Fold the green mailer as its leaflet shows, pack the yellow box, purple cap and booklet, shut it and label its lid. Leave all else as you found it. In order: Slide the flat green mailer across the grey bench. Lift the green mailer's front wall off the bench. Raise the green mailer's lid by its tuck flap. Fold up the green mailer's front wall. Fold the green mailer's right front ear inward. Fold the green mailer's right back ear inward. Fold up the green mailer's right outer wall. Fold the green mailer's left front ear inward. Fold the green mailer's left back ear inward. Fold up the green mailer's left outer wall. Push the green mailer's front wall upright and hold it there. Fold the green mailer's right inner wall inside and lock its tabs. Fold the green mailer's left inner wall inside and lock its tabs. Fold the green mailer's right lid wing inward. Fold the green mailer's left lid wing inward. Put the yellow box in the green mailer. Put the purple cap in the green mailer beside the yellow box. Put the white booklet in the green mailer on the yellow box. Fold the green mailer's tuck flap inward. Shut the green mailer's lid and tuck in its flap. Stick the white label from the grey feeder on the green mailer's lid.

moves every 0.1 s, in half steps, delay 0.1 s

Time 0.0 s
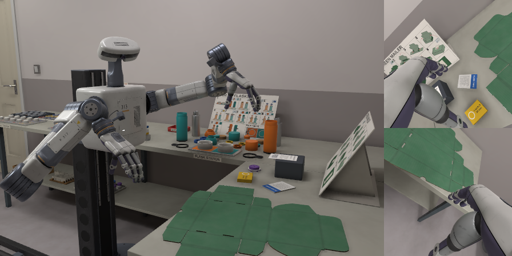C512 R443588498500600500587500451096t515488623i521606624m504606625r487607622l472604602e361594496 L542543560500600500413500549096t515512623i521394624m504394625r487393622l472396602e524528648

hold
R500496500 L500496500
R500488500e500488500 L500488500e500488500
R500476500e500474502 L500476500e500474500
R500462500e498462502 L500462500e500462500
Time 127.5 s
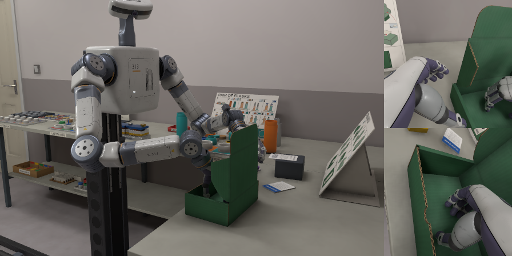C512 R516610507496600498594505533046t515519624i522586626m504574625r487575622l473576610e415572500 L543585540473572436415514552090t515506625i521401625m504401626r487401622l473404606e509579659

R476394493500508500500i499489499 L470496545535496489500
R464418493502520498500i499489499 L484504542535494491500e519486504
R451450491501532496500 L498510539533490491500
R445470489501538496500 L510514539533486491500
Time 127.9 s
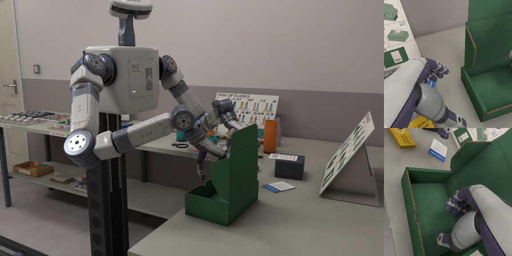C512 R510590505497600499597503523040t515519624i521576625m504574625r487575622l473576610e413567495 L539585550481587455414508551091t515506625i521401626m504401626r487401622l473404606e511577661

R444478483501540496500 L516520538531482492500
R442480467501540494500 L524522536531480492500
R443480448501538494500 L525524536529480494500
R441478430499536494500e432488495 L527526535529480494500
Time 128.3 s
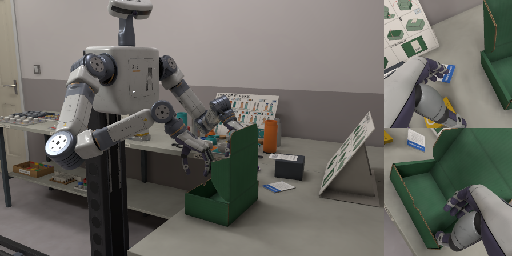C512 R498585500501600499600499494040t515519624i521575625m504574625r487575622l473576610e399567494 L543590559491596473408503540091t515506625i521401626m504401626r487401622l473404606e513576659

R441478420499532496500e436482494 L525530536529480494500
R443480409499520496500 L525542536529482492500
R451482406500504498500 L523554532527484493500
R460486410500490498500 L515560522520488496500
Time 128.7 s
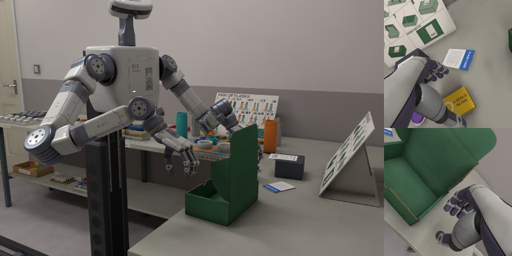C512 R486581482505600499597495476040t515519624i521575625m504574625r487575622l473576610e385563493 L549597568498600493404500527091t515506625i521401626m504401626r487401622l473404606e514575657

R469490418500482500500 L508558511510492498500
R480494441500484500500 L503544504
R489496464500490500500 L500526502e499502504
R493498485 L500512500
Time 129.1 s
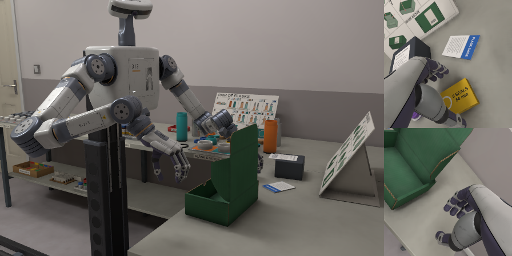C512 R480579467505600500599495486040t515519624i521575625m504574625r487575622l473576610e378555488 L550608570500600500402500522091t515506625i521401626m504401626r487401622l473403606e512577657

hold
R500500500
L500500500
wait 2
L498498502
R498500502 L496496503
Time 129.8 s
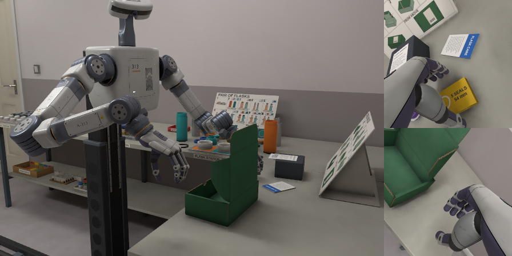C512 R480579466505600500599495487040t515519624i521575625m504574625r487575622l473576610e377555488 L550609570500600500402500522091t515506625i521401626m504401626r487401622l472403606e513577657

hold
hold
hold
L500504500t500490500i500510500m500510500r500510500l500510503
L500510500t500489500i500511500m500511500r500511500l500512503
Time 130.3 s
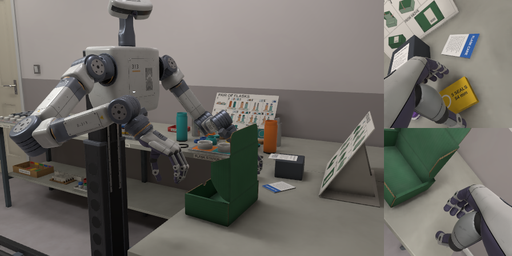C512 R480578466505600500599495487040t515519624i521575625m504574625r487575622l473576610e377555488 L550608570500600499402500522091t515506625i521401626m504401626r487401622l472403606e513577657

L500518500t500490500i500511500m500511500r500511500l500513502
L502522500t500491500i500510500m500512500r500511500l499508499
L502524500t500490500i500511500m500512500r500511500
L500522498500502500500t500491500i500511500m500511500r500511500l499501499
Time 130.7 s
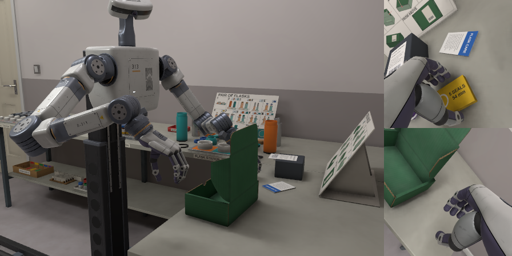C512 R480578466505600500599495487040t515519624i521575625m504574625r487575622l473576610e377555488 L550611570500600500402500522066t515494625i521414626m504414626r487414622l473419610e512577658

L498516498t500491500i500504500m500506500r500505500l500502500
L498512500t500500499i500501500m500501500r500505500l500503500
Lt501495499i500502499m500502499r500501500
Lt501490499i500505499m500503499
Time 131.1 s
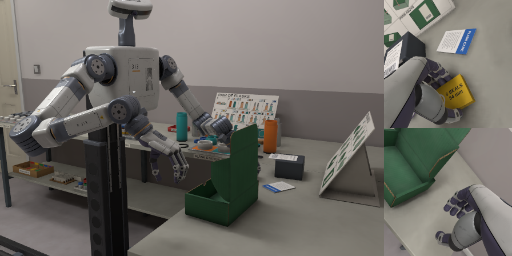C512 R480578466505600500599495487040t515519624i521575625m504574625r487575622l473576610e377555488 L550614570501600499403501523055t515490625i521420626m504421626r487422622l472422609e511578658

Lt501488499r500502499
Lt500486499i500507499m500505499l500503500
hold
Lr501501500
Lt500488499
L500500500i500506500
L500496500
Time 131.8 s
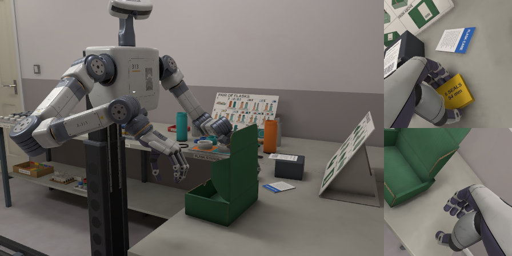C512 R480578466505600500599495487040t515519624i521575625m504574625r487575622l473576610e377555488 L550615570500600500403500523053t515490624i521422625m504422625r488422622l472426609e511578658

L500488500
L500476500
L500466500
L500460500
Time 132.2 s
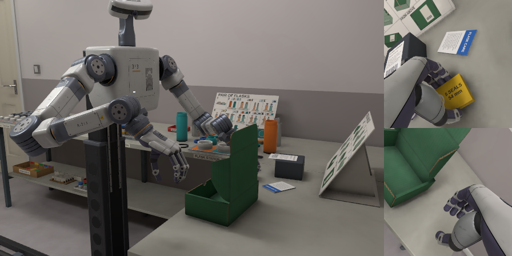C512 R480579466505600500599495487040t515519624i521575625m504574625r487575622l473576610e377555488 L550611570500600500403500523053t515489624i521422626m504422625r488422622l472426609e511577658

L502460500
L502470500
L500482500
L498492500
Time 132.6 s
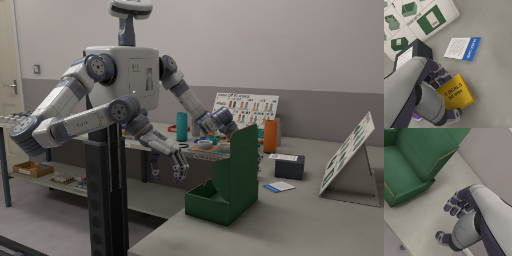C512 R480579466505600500599495487040t515519624i521575625m504574625r487575622l473576610e377555488 L550604570500600500403500523053t515489624i521422626m504422625r488422622l472426609e513576657

hold
L500500500
hold
L500498500
L500490498
L497476495e511490494
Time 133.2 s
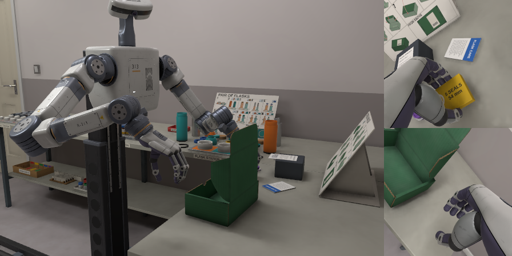C512 R480579466505600500599495487040t515519624i521575625m504574625r487575622l473576610e377555488 L550604570500600500403500523053t515489624i521422626m504422625r488422622l472426609e513576656

L484460483500506500500
L469448467500514500500
L447452447502524500500
L434460436502528500500
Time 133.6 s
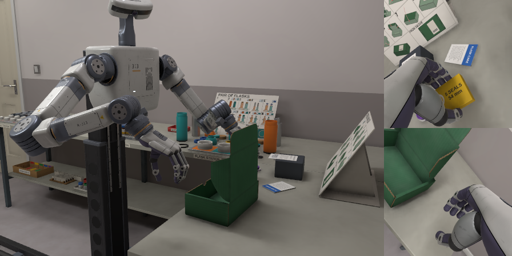C512 R480578466505600500599495487040t515519624i521575625m504574625r487575622l473576610e377554488 L547596567500600499404500527053t515489624i521422626m504422625r488422622l472426609e516574653

R500500500 L426466427500532500500
L427470423498530500500e501494434
L433476420500524500500
L436484413500516502500
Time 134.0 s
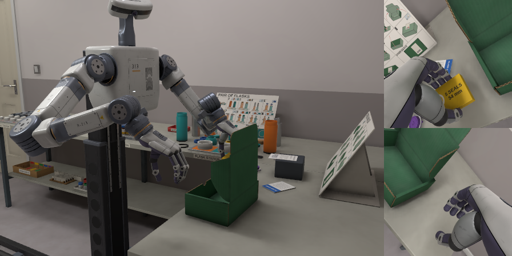C512 R480579466505600500599495487040t515519624i521575625m504574625r487575622l473576610e377555488 L532588552500600500412501547053t515489624i521422626m504422625r488422622l472426609e516574640

L440492406500510502500
L448500404
L462506402
L480512402e489466423
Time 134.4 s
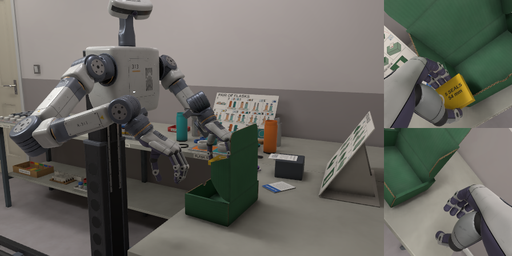C512 R480579466505600500599495487040t515519624i521575625m504574625r487575622l473576610e377555488 L520586533500600501416499554053t515489624i521422626m504422625r488422622l472426609e511572622

L515526409e521446441
L544542424e539436460
L547564450e531454480
L531578473e519474492
